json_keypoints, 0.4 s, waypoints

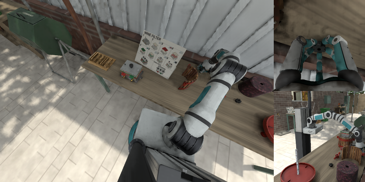R 785 -261 24, 24 -4 -97, 63 77 12, 35, tips 0 -24 146, 25 -9 146, 16 21 146, -15 21 146, -24 -8 146. Base. Camera 3 203 779, 41 13 -90, 29 -96 0
{"arm": {"points": [756.8, -256.2, 140.8, 767.9, -282.1, 21.0, 802.7, -240.0, 27.7], "thumb": [0.0, -24.3, 146.3], "index": [25.4, -8.8, 146.2], "middle": [15.6, 21.0, 146.3], "ring": [-15.2, 21.2, 146.2], "little": [-24.1, -8.3, 146.5]}, "base": [0.0, 0.0, 0.000]}

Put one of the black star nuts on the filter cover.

{"arm": {"points": [756.8, -256.8, 149.4, 772.7, -276.9, 30.5, 798.0, -246.3, 35.4], "thumb": [0.0, -13.0, 140.1], "index": [8.9, -2.6, 137.3], "middle": [4.2, 5.2, 136.7], "ring": [-4.1, 5.6, 136.8], "little": [-6.0, -2.3, 137.5]}, "base": [0.1, 0.0, 0.000]}
